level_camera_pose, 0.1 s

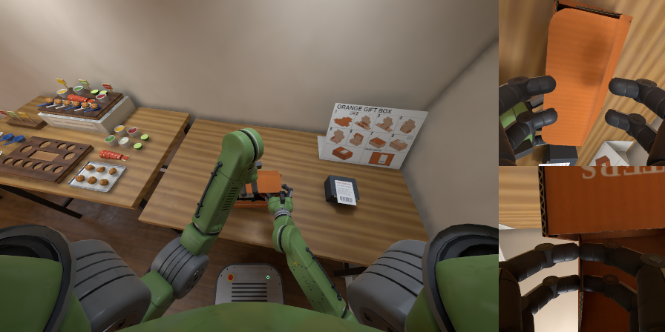R 118 643 345, 1 40 92, -100 -3 3, 0, tips 19 -9 130, 18 4 130, -18 6 131, -18 -9 131. L -10 521 316, 2 96 27, -18 -26 95, 47, tips 18 32 131, 18 -32 131, -18 -32 131, -18 32 131. Base. Head 0 54. Camera 1610, 0 81 58, 100 0 0
R530661336501540592400497503000t500500500i500500500m500500500r500500500 L498630329502596527482474595047t500500500i500500500m500500500r500500500 B500500500 E500500

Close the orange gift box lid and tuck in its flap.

R529661336501540592400497502000t500501500i500498499m500496498r500506498 L499631332500597522496478597047
